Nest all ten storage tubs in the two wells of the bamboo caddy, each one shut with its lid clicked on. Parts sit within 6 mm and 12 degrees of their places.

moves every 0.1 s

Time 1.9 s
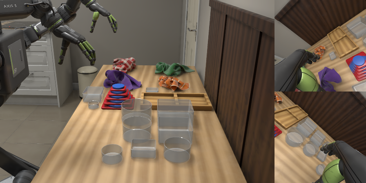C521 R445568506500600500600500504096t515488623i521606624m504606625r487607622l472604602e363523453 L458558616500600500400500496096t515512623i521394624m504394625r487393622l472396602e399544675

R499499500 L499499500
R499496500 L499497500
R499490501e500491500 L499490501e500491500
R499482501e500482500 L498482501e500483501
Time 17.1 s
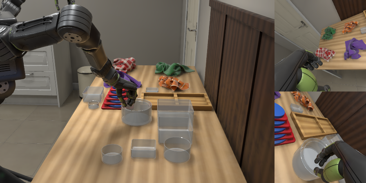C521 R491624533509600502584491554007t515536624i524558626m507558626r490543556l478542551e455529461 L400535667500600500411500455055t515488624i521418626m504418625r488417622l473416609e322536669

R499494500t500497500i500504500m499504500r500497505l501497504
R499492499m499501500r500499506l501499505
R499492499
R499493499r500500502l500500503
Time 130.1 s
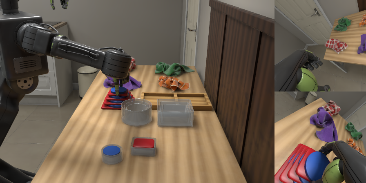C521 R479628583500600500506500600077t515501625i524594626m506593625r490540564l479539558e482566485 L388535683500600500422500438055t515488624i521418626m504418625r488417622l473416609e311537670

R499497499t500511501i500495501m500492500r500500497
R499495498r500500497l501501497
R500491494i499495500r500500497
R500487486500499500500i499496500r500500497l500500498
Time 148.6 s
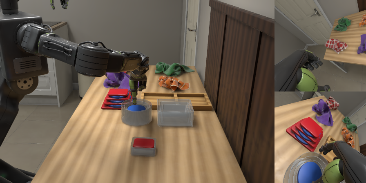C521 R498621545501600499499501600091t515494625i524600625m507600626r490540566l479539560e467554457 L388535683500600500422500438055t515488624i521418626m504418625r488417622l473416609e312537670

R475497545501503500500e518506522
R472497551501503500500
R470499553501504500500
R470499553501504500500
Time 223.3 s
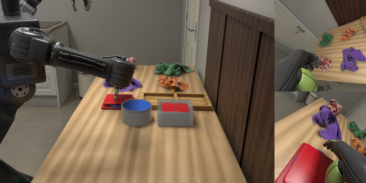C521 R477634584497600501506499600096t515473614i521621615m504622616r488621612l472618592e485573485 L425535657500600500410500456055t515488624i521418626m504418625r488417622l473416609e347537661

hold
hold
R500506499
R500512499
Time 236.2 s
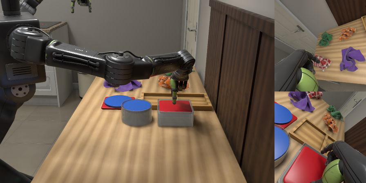C521 R541618537496600502507499600053t515502625i516595626m506543574r490540566l478539560e485564468 L426539655500600499411500454056t515503624i515407626m506456574r490460567l479461560e346537661

R484499510500506502500t500511500i500488500 L511534478498495498500t500488500i500510500
R478499514501507502500t500511500i500489500 L514544472498493498500t500487500i500511500
R472498519501509503500t500506500i500495500 L516549469497492498500t500489500i500510500
R469498522501510504500t500505500i500495500e499495493 L517550467496492498500t500491500i500505500r500500499l500500499
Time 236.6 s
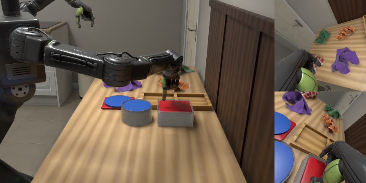C521 R531618545493600503519498598036t515512625i516583626m506543574r490540566l478539560e484564463 L433558643503600495417500445035t515488624i515419626m506456574r490460567l479461560e346541661

R467498523501510505500i500496500 L517551467496492497500t500498500i500502500l501500500
R466498523501510505500t500506500i500493500m500500499r500500499l500500499 L517551468497492497500t501494500i501509499
R466498523501511505500t500501500i500498500m500501500r500500499l501500500 L517551468497492497500t501484498i502519497m501500497r500500497l500500498e527505503
R467498523502511505500t500507499i500492499m500500499l501500499 L517551468497492497500t499500500i500499500m501500500r500499500l500500501
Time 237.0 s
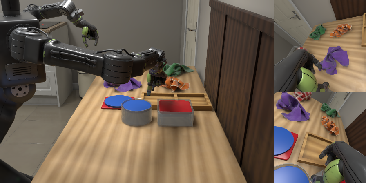C521 R517618556486599506535499594030t515516625i516578626m506544574r490540566l479539559e484562462 L441582629508599491424501435018t516477624i516432624m506456573r490460565l479461558e354544663

R467499523502511504500t500498500i500501500m500500501r500500501l501500500 L516551467497492497500t499505500m500500501r500500501l500500501
R466500522502511504500 L516551467497491497500
R466499523503511505500l500500501e503498510 L517550468498491497500t500504500
R469505522502510505500 L517550468498492497500
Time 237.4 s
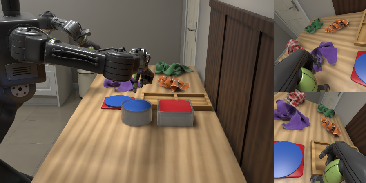C521 R502618567482597512549498587032t515514625i516579626m506543574r490540566l479539560e485561465 L449605614513598488432500426032t515486624i515421626m506456574r490460566l479461560e374553662

R474516518502508504500 L517551468498492496500e547533486
R481526512502506502500 L516550469498492496500e543534482
R490530506501504501500 L516549469498492496500e539536478
R496527502 L514543473498493497500
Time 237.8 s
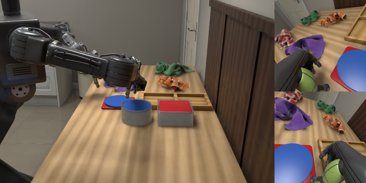C521 R496628572480597515556499583032t515514625i516579626m506543575r490540567l479539560e485567470 L455625602519597487441501420032t515485624i515421626m506456574r490460566l479461560e393568654

R499520500 L510532480499495498500
R499512500 L506520487499497498500
L502507494
R499500500 L499500499500499500500
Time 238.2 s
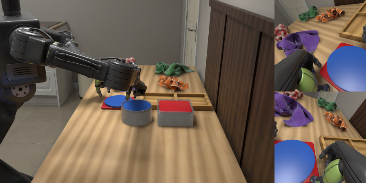C521 R496635572480597515556499583032t515514625i516579626m506543575r490540567l479539560e484571471 L459635595522597486445501417032t515486624i515421626m506456574r490460566l479461560e399576648

hold
hold
hold
R499506500 L502505499
R499512501 L504510497500500499500
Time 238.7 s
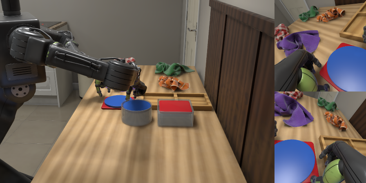C521 R496636572480597515556499583032t515514625i516579626m506543575r490540567l479539560e484571471 L459635595522597487446501416032t515486624i515421626m506456574r490460566l479461560e399577647

R498513501 L504511497
R497510501 L502509498
R497505502 L501505498
R497502502 L501502498
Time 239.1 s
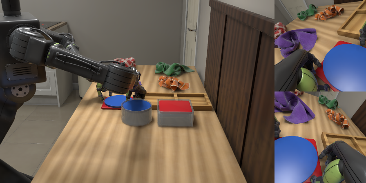C521 R495641572480597515556499583032t515514625i516579626m506543575r490540567l479539560e484574472 L461639594523596486445501416032t515486624i515421626m506456574r490460566l479461560e400579646

R497501501 L501501498e504498499
R497500500 L501501499
R497501500 L501501499
R497502501 L501501499
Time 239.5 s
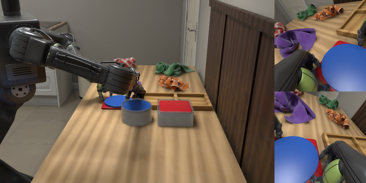C521 R495641573480597515556499583032t514514625i516579626m506543575r490540567l479539560e484575472 L462640594523596487446501416032t515486624i515421626m506456574r490460566l479461560e401579645

R496502502 L501501499
R495502502 L502501498499500500500
R494502503 L504501497t501500500
R493502503t503501500i499501500 L506501496
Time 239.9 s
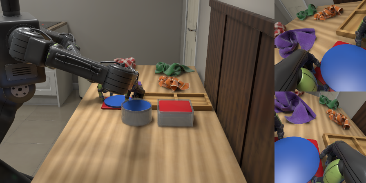C521 R494641573480597515556499583033t512513624i515579626m506543575r490540567l479539560e484575473 L462640593523596486446501416033t513486624i514420625m506456574r490460566l479461560e402579645

R493502503t505501500 L505501496
Lt504499501
Rt507501500 Lt505499501
Rt508502500i502500500 Lt506499501i503502500
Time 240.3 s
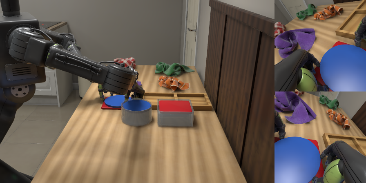C521 R494641574481597514556499583033t511513624i513580625m506543575r490540567l479539560e484575473 L463640593522597486446500416034t512486624i513419625m506456574r490460566l479461560e402579644

Rt509502500
R495501502502499503500i503499500 L502500496498501496500t507499501
R495499501504499507500t510502501 L502498496497501493500t504496500i502504500r500500499l500500499
R495495501506499510500 L501495497494501490500t504492499i502509499m500500497r500500497l500500497
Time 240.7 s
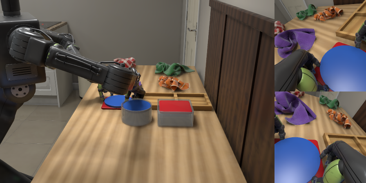C521 R494641573476596516556500583033t513514624i514580625m506543575r490540567l479539560e483575473 L463640593526595484446500416033t512486625i513419625m506456574r490460566l479461560e400580646

R495492501508499513500e500496494 L501492498492501487500t503491499l501500497
R495487502509499513500t509503500e500496495 L500487497492501486500m500500497r500500497
R495484502508499512500t509503500i503498500e499499495 L500483497493501487500t504496500i502507500m500500497r500500497l501499498
R495481502507499510500e499501495 L501480496493501489500t504497500i502506500m500500497l500500498
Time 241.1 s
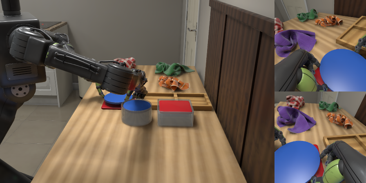C521 R494635573459587528556499583033t515513624i515580625m506543575r490540567l479539560e483573469 L462635594543586473446501416031t511484624i513420625m506456570r490460562l479460556e392580650

R495478501506499508500t509504500e499499494 L502477496495501491500t504499500i502505500m500500497r500499498l500499498
R495477499503500505500i502498501 L504474494497502494500i502504500m500500499
R496476495501502502500t503504500i501496500m500500499r500500499l500500499 L507474491498504497500t504499500m500500501r500499501l500500501
R499477483500507501500t500508500i500492500m500500497r500500497l500500498 L514475484499509499500i502503501m500500502e515486498
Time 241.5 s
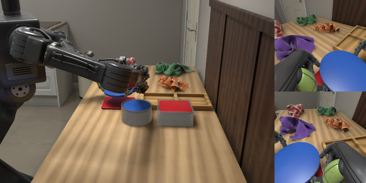C521 R495626571457584533559499581033t515513624i515580625m506543574r490540566l479539559e483570465 L464625592546583469444500417032t511485624i513419625m506456569r490459561l479460555e390577652

R503478471501511501500t500508499l501500497 L522476476500513499500t504500501m500500503r500500502l500501502e522484496
R506484463501514501500m500500497r500500497 L526482471500516499500r500500502e523488493
R506491460501515500500t503506500i502494500m500500497r500500497l501500497 L528489468499517499500t504497500i502505500r500500501e523492491
R506495461501515500500t503504500i502496500m500500497r500500497 L529494468499517499500t504496500i502506500m500500499e524494489
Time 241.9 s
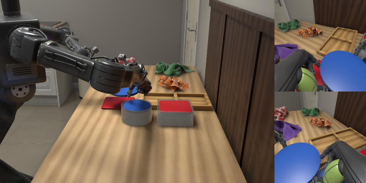C521 R500620553465584542575498566032t511515624i513580625m506544570r490540562l479539556e478564448 L474619581538583460427500431032t511485624i513420625m506456571r490459563l478461557e398572650

R506497461500516501500t504502500i502497500m500500497r500501498l500501498 L529496467499518499500i502505500r500500499l501500499e524494487
R506498462501516501500t504502500i502498500m500500499 L529497467499518499500t504498500i502504500e525494485
R506499463501515500500t504501500m500500501r500501500l500500501 L529498466499518498500i502503500e525494484
R506500463501515500500i502498500m500500502r500501501 L529498465499518498500t504499500m500500501l500500501
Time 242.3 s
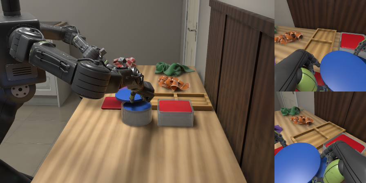C521 R504621537475584548588498548033t511514624i513580625m506543568r490540561l479540555e468562434 L485620569529583452414501449032t511485624i513420625m506456570r490459562l479461556e408569644

R505500465501515500500t504501500i502499500m500500502r500500502l500500502 L528499465499518499500r500500501
R503502473501513500500i502498500m500500502 L523501470499515499500i502502500
R502503482501509500500t504503500i502497500l500500501 L516503477499511499500m500500501l500500501
R500502493501504500500t504505500i502495500m500500499 L508501485m500500501r500500501
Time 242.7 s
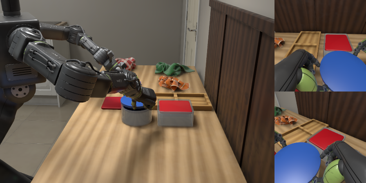C521 R507622522485584553596498529033t511514624i513580625m506543571r490540563l479540557e460560425 L495621557519583447405501468033t512485624i513419625m506456571r490459563l479461557e417568637

R498499502501501500500t504506500i502494500m500500498r500501498l500500498 L502499492499503499500t503498500i502504500
Rm500500497 Lt503497500i502505500r500500499
Rt504505500i502495500r500501497 Lm500500499l500500499
R496498505501499501500t504503500i502497500 L498498495499501501500m500500498
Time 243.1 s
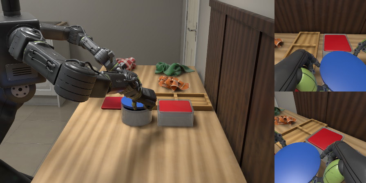C521 R507623522486584553596499528032t511514624i513580625m506543568r490542560l478540555e460560425 L495621557519583447405501469032t511485624i513420625m506456571r490459563l478461557e417568636

R497499505498499505500t504502500r499500500 L498500495497501505500e505492497
R497500507496499508500i502498500m500500501r500499501l501500501 L499502496495501508500e506489497
R497501507497499506500m500500502r500499502 L499504497495501506500t504498500i502504500
R496503506 L498505496i502503500m500500501
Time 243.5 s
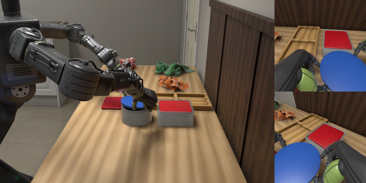C521 R507624523479585549596508528033t511514624i513580625m506543569r490541561l479540556e462560426 L495623558511582443406491468032t512485624i513420625m506456570r490460563l478461557e418565636

R495502505501499501500t504504500i502496500 L497502495499502500500
Ri502495500 L497500494t503499500r500500501
R494499504m500500499r500501499l500500499 L496498494499501499500t503498501
R494499504501499499500m500500498 L496499494499501498500i502504500
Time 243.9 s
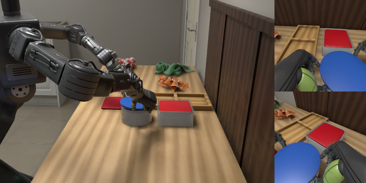C521 R506625522478584549596508528032t511514624i513580625m506543569r490541561l479540555e462560426 L494624557512582443405492469033t512486624i513420625m506456571r490460563l478461557e418566636

R494499504502499497500i502496500 L496500494500501496500t503497500i502505500r500500499
R494500504503499495500 L496501494501501495500m500500499
R494502504503499495500 L496502494501501495500
R494503505502499496500t504503501m500500501 L496503494500502495500i502504500
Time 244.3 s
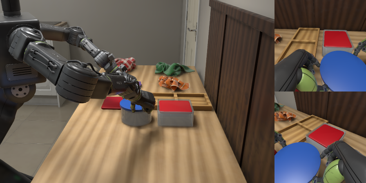C521 R506626522484585551596501529032t511514624i513580625m506543568r490541561l479540555e460560425 L494625557517582445405499469032t512485624i513420625m506456570r490460563l478461557e417569636

R495503505502499497500 L497504494
R496503505 L498503495499501499500t503499501i502503501m500500501
Lr500500501
R496502506
hold
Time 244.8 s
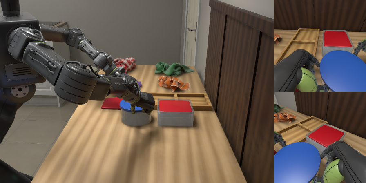C521 R506627522486584552596499529033t511514624i514580625m506543569r490541561l479540555e460561425 L494626557518582445405500469032t512485624i513419625m506456571r490460563l478461557e416571637

hold
R500501500t504504500 L499500500t503499500i502503500l501500501
R503500495500499501500t504502500i502497501m500500501r500499501l500500501 L499500505500501500500t503500500i502502500m500500501
R504499493496500499500t503499500i501501501m500500503r500500502l500500502 L498499507503501501500t502502500i501500500m500500502r500500502l500500502
